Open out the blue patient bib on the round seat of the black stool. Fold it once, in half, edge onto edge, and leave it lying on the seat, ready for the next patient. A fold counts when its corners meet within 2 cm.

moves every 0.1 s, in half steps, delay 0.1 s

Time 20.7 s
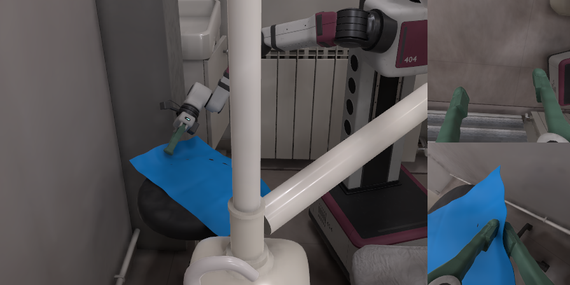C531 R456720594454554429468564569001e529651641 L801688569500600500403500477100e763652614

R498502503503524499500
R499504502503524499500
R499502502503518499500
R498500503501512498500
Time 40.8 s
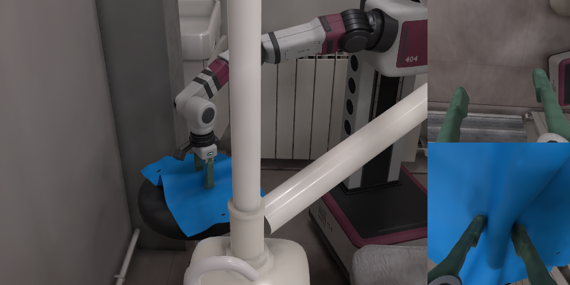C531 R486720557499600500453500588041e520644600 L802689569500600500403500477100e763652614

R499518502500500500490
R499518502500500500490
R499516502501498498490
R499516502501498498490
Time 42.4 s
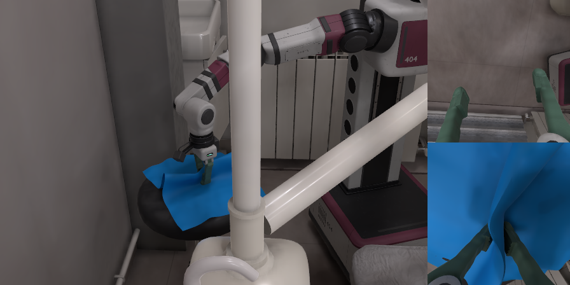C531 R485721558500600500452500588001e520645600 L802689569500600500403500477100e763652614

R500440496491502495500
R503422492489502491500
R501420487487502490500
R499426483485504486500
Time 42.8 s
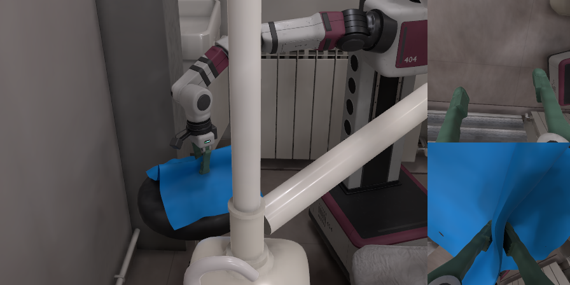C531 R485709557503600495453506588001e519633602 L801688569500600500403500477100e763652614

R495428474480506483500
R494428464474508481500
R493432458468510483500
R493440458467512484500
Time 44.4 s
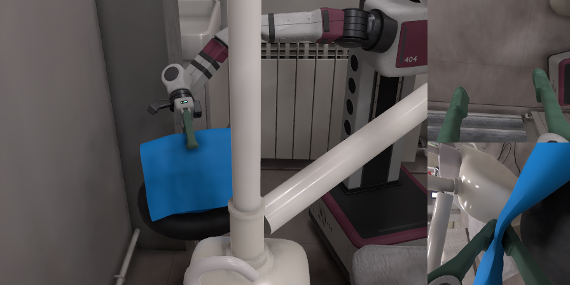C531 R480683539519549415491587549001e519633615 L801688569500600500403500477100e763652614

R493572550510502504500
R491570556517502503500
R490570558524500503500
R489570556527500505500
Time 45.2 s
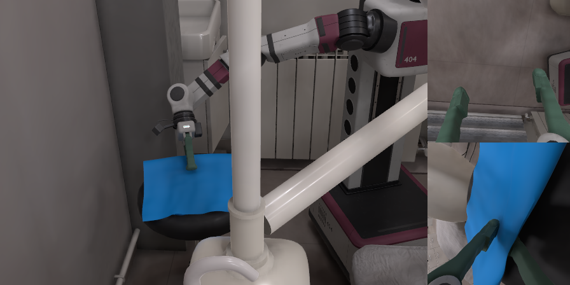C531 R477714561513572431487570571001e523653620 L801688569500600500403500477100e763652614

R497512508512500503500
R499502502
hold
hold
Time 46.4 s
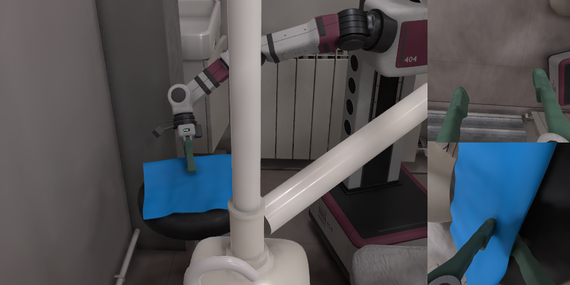C531 R476717564511579439486562577014e522652619 L801688569500600500403500477100e763652614

R500498500
R500496500500498500507
R500496500
R500496500500500500510
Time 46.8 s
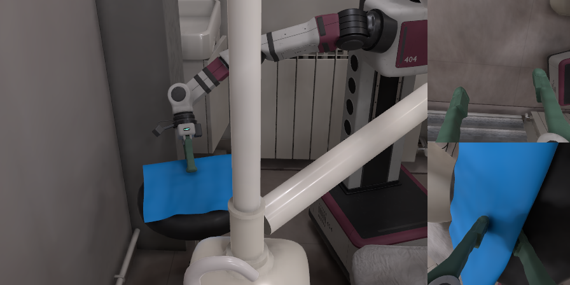C531 R476716564511579440485561578036e522651619 L801688569500600500403500477100e763652614

R500496500
R500496500
R500496500
hold
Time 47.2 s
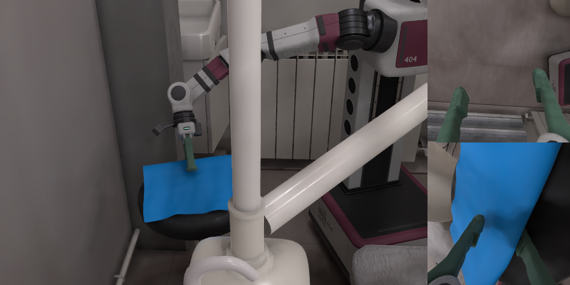C531 R476715564511579440485561578046e522650620 L801688569500600500403500477100e763652614

hold
hold
R501502498512500500500
R501504498524500503500
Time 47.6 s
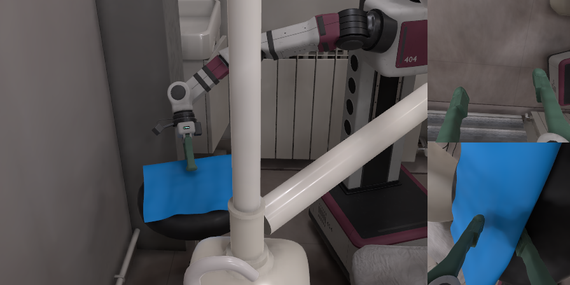C531 R476715564511580441486560578046e522650620 L801688569500600500403500477100e763652614

R500506496529500506500
R499504497527500505500
R501502498517500503500
hold
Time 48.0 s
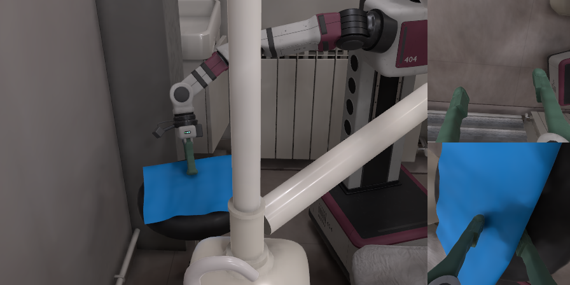C531 R476716563508590457484543589046e520645616 L801688569500600500403500477100e763652614

hold
R500500500500500500460
R500500500500500500460
R500500500500500500460
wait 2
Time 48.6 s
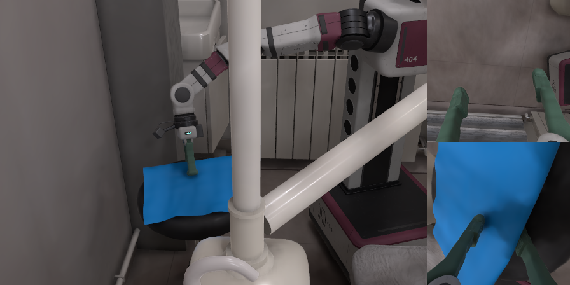C531 R476716563508591459483542589046e520645615 L801688569500600500403500477100e763652614

R500498500500500500460
R500500500500500500490
R500500500500500500490
R500500500500500500491
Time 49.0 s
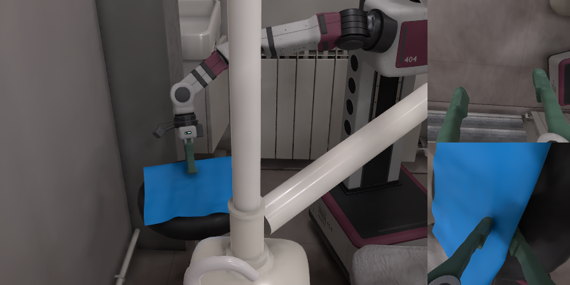C531 R476716563508591459483542589017e520645615 L801688569500600500403500477100e763652614

R500500500500500500493
R500500500500500500490
R500500500500500500490
R500500500500500500490
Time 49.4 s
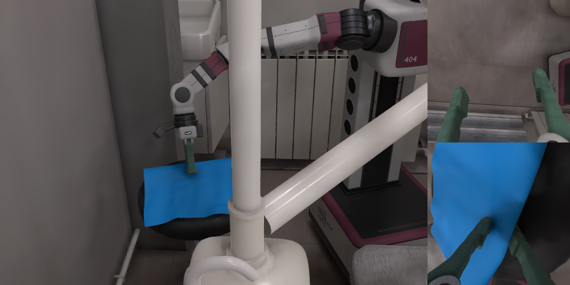C531 R476716563508591459483542589021e520645615 L801688569500600500403500477100e763652614

R500500500500500500493
R500500500500500500493
R500500500500500500493
hold
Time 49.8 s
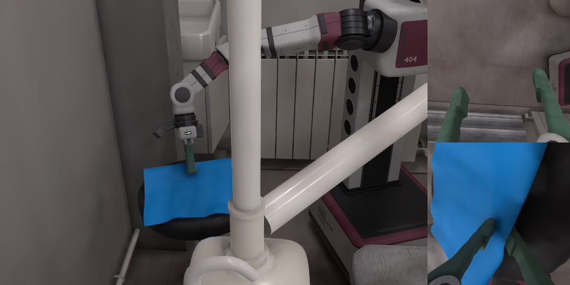C531 R476716563508591459483542589008e520645615 L801688569500600500403500477100e763652614

R500500500500500500495
hold
hold
hold
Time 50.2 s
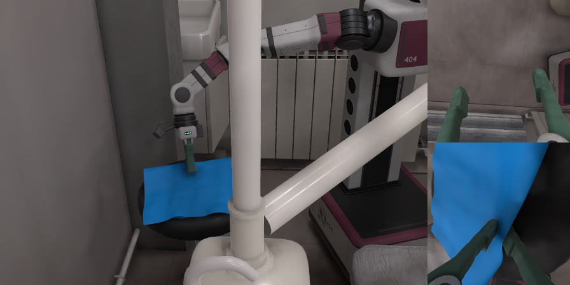C531 R476716563508591459483542589002e520645615 L801688569500600500403500477100e763652614

hold
hold
hold
hold
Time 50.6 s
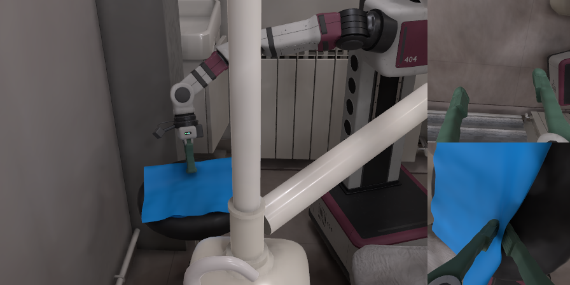C531 R476716563508591459483542589002e520645615 L801688569500600500403500477100e763652614

hold
R499502506489500498500
R496504514479500496500
R496504518474500496500
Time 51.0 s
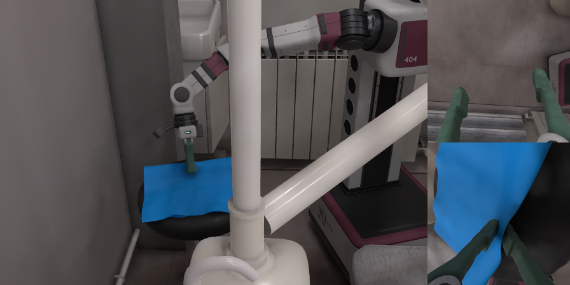C531 R476716564509588454484547587002e520645616 L801689569500600500403500477100e763652615

R497504517473500495500
R498504515474500496500
R499504513477500495511
R499500509486500496500
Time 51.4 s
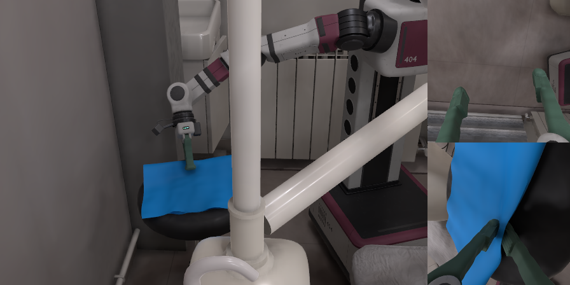C531 R475717568511577438486563576002e523653620 L801688569500600500403500477100e763652614

R499496502494500499517
R500494500500500500500
R500496500500500500515
R500496500500500500500
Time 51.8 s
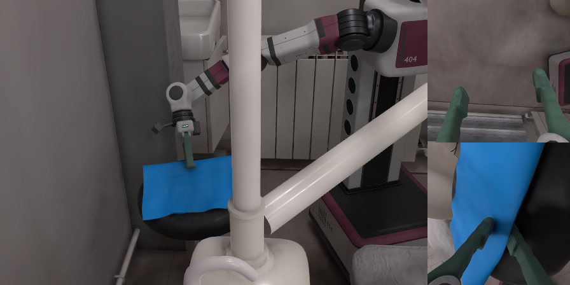C531 R475716568512574434486567573022e524656620 L801688569500600500403500477100e763652614

R500496500500500500506
R500496500
R500496500500500500509
R500496500
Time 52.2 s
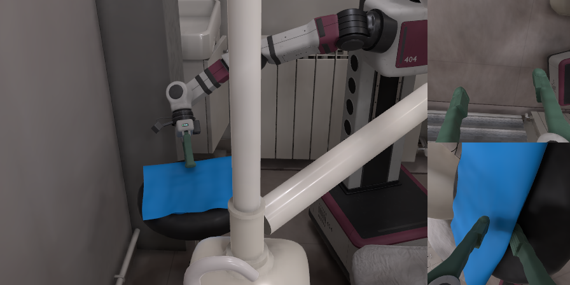C531 R475716568512574434486567573032e523655621 L801688569500600500403500477100e763652615

R500496500500500500511
R500496500
R500494500
hold
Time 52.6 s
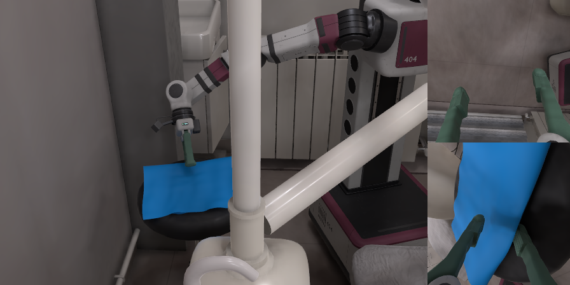C531 R475715568512574434486567573046e523654621 L801688569500600500403500477100e763652614

hold
hold
R500500500515500502514
R500498500527500505500
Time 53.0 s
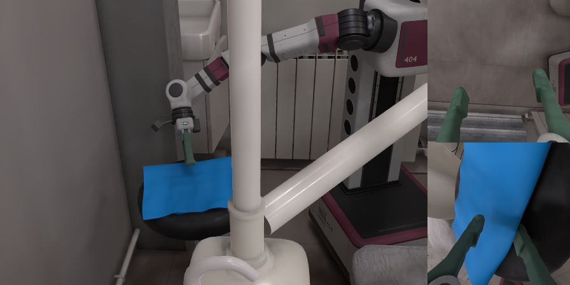C531 R475715569512575435487566574046e523653622 L801688569500600500403500477100e763652614

R501498503534500507500
R500504504536500506500
R500508504536500506500
R498508503534500507500
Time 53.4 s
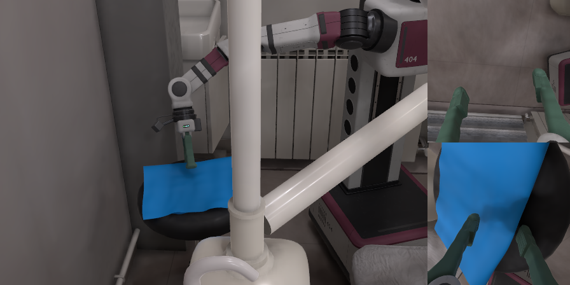C531 R475715569508590457484544588060e521644619 L801688569500600500403500477100e763652614

R499508502535500508500
R500508500536500506500
R500508500532500506500
R499506502527500505493
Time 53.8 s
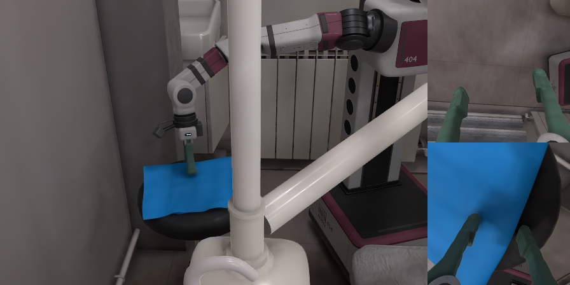C531 R475717569504598482482519597060e520642612 L801688569500600500403500477100e763652614

R499504506517500503500
R498502511506500501486
R498500515
R498500515498500499489
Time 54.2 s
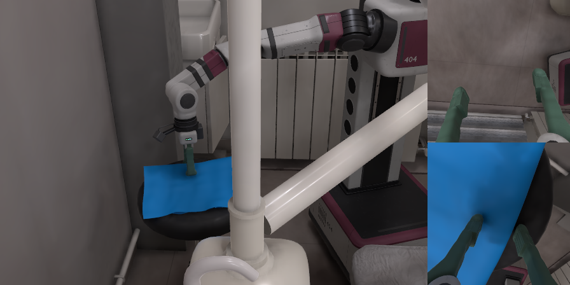C531 R475718571501600492482508598047e520643608 L801688569500600500403500477100e763652614

R499500513
R499500513
hold
hold
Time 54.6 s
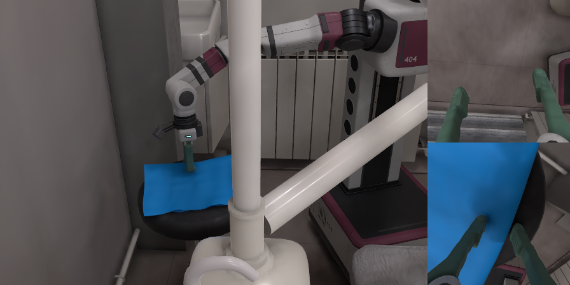C531 R474718574502600491482509598040e519642610 L801688569500600500403500477100e763652614

hold
R500500500
R500500500502500501500
R501502498506500501500
R500504496511500502493
R498504499
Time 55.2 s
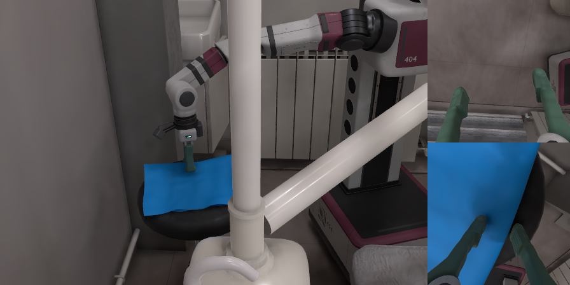C531 R474718574501600493482507598040e519642609 L801688569500600500403500477100e763652614

R500502504503500499486
R500500507
R500500504
R499500502
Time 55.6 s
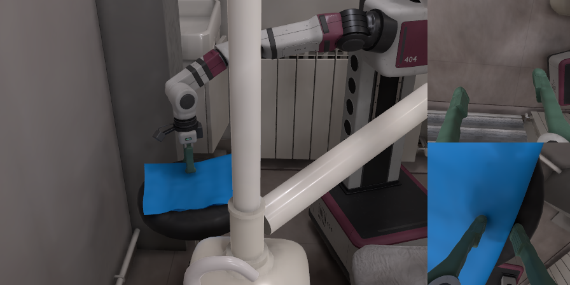C531 R474718574501600497482503598037e520643608 L801688569500600500403500477100e763652614

R499500502
hold
hold
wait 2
R501498503485498498507
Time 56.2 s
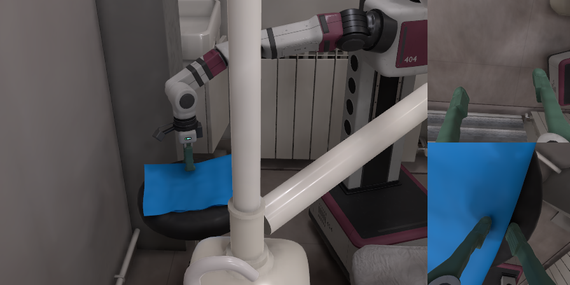C531 R474719575501600497482503598026e520643608 L801688569500600500403500477100e763652614

R500494507470498495514
R498492511464500494500
R497490508462502493521
R497490505464502494500
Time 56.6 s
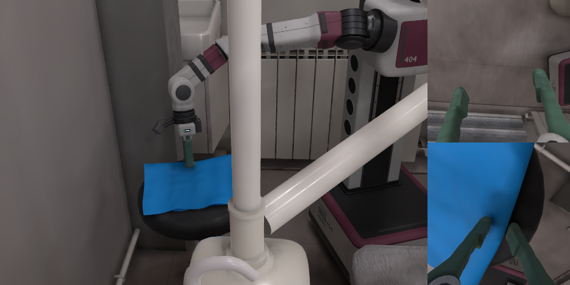C531 R474717576505597475482525595029e520641615 L801688569500600500403500477100e763652614

R498490503465500492521
R501488503466500493500
R499488502470500496500
R499492502480500497500
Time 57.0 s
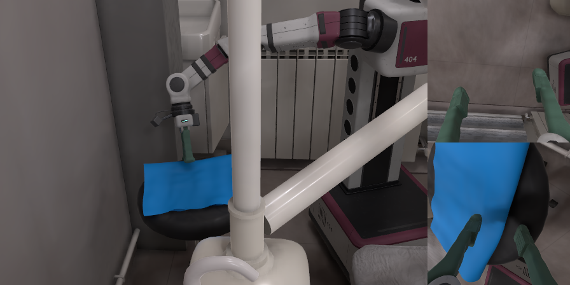C531 R474715577509587452484549586054e521644623 L801688569500600500403500477100e763652614

hold
hold
hold
hold
R503502488494500499500
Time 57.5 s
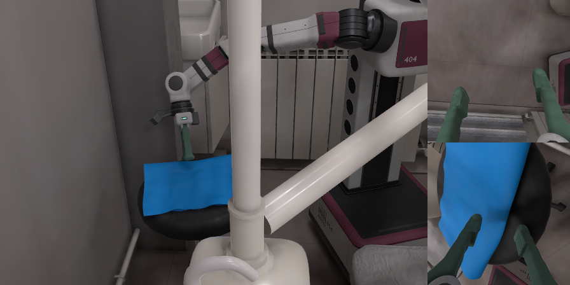C531 R474714577510584446485555582054e522646624 L801688569500600500403500477100e763652615

R504506474490500496496
R506506471
R506506475503500502500
R503504483516500505500
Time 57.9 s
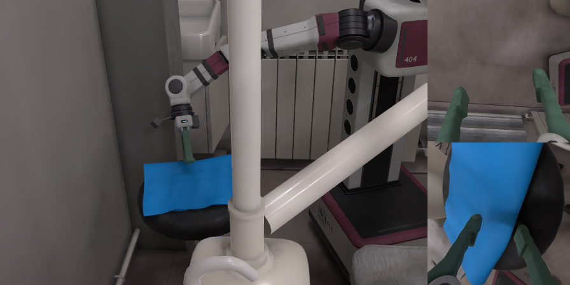C531 R474715572511581443486558580054e522649623 L801688569500600500403500477100e763652614

R502504489526500504500
R501506494530500505500
R500506496529500506500
R501502498518500504500
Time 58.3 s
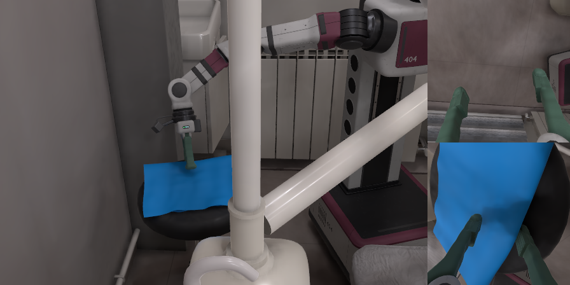C531 R475716570508590457484544589053e521644619 L801688569500600500403500477100e763652614

hold
hold
R499500502500500500460
R500500500500500500460
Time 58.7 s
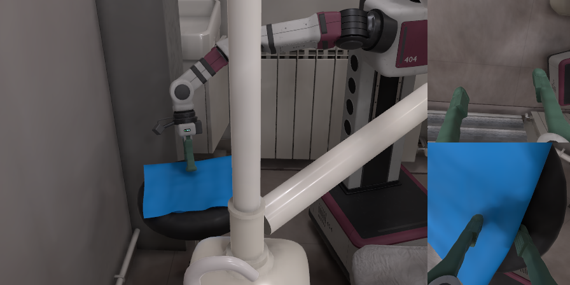C531 R475716569506593465483536592050e520642617 L801688569500600500403500477100e763652614

R500500500500500500460
R500500500500500500462
hold
hold
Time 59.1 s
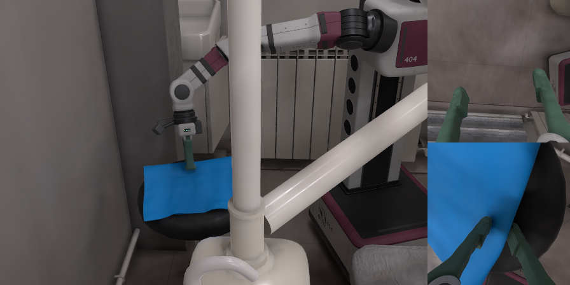C531 R475716570506593465483536592020e520642617 L801688569500600500403500477100e763652614

hold
hold
hold
hold
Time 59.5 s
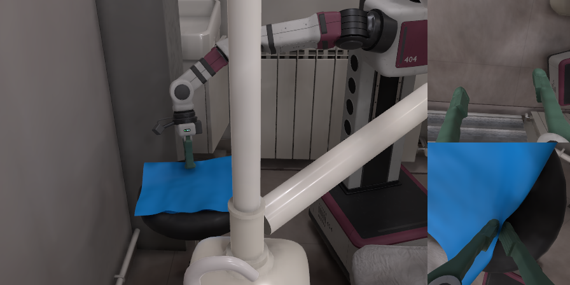C531 R475716570506593465483536592002e520642617 L801688569500600500403500477100e763652614

hold
hold
hold
hold
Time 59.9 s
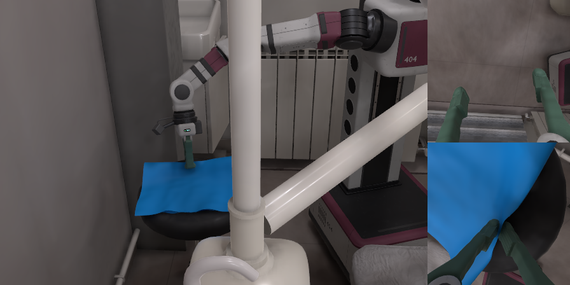C531 R475717570506593465483536592002e520642617 L801688569500600500403500477100e763652614

R500502507494498499500
R499504516489496498500
R498504522484494499500
R500504523481492500500
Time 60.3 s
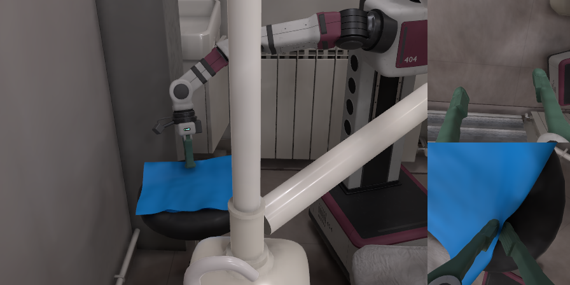C531 R475717571508592461482539590002e520644619 L801688569500600500403500477100e763652614

R501506524479492499500
R499506525480494497500
R499506521485494498500
R499504516488494500500
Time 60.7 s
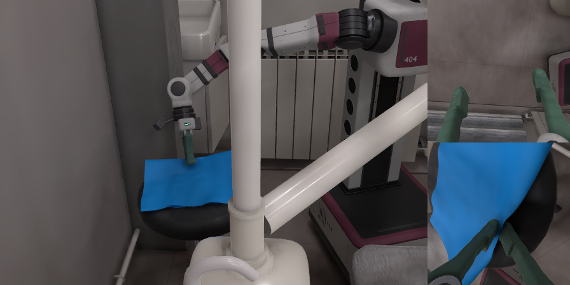C531 R475718577511585449478552582002e522649623 L801688569500600500403500477100e763652614

R501502510493496500500
hold
R501500498
hold
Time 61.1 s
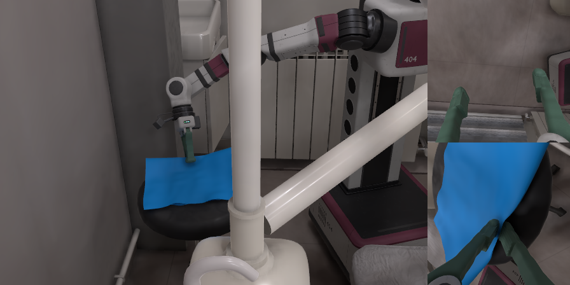C531 R475719579512582444475557578001e523653624 L801688569500600500403500477100e763652614

hold
hold
R500496500500500500513
R500492500500500500526
R500492500
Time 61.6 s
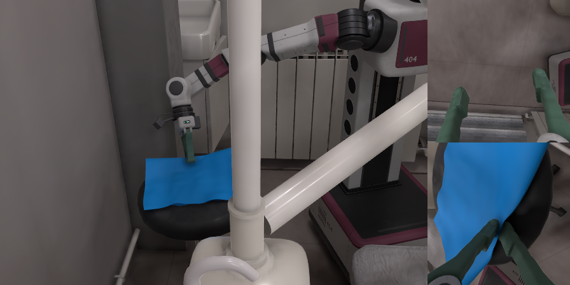C531 R475718579512582444475557578001e523653624 L801688569500600500403500477100e763652615

R500492500500500500538
R500494500
R499494502500500500537
R497494508
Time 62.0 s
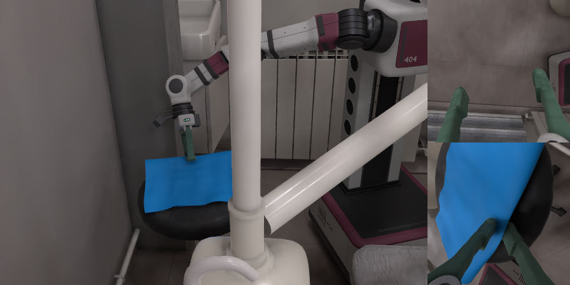C531 R475717579513582444475557578015e523651625 L801688569500600500403500477100e763652614

R497496512500500500526
R495496516
R494492517500500500513
R496490514
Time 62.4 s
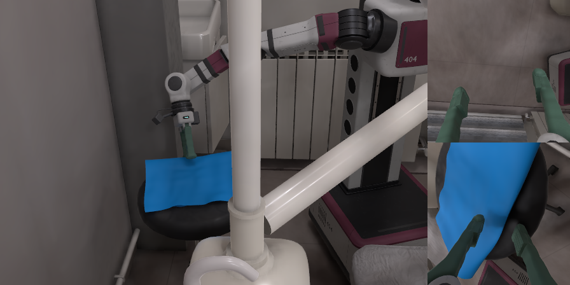C531 R474715581512582444475557578050e523650625 L801688569500600500403500477100e763652614

R498488511
R499492506
hold
hold
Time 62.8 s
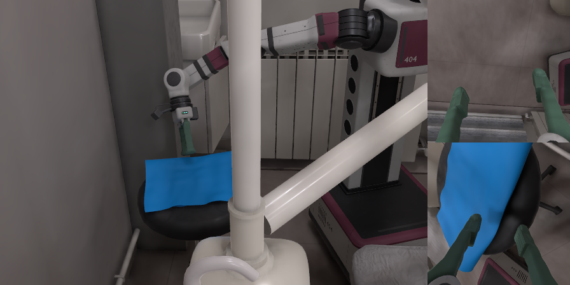C531 R473713584512582444475557578055e523649626 L801688569500600500403500477100e763652614

R499488497500502500540
R500474496502504501540
R504468490515502498540
R504470482526502495540
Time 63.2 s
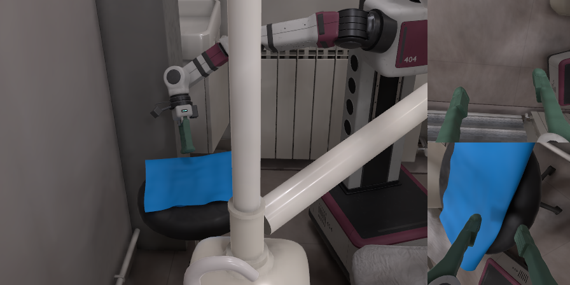C531 R473711583511582445476556579055e522644628 L801688569500600500403500477100e763652614

R503482472533502497540
R507498466537504501500
R509504459535506508500
R512506454533506511500
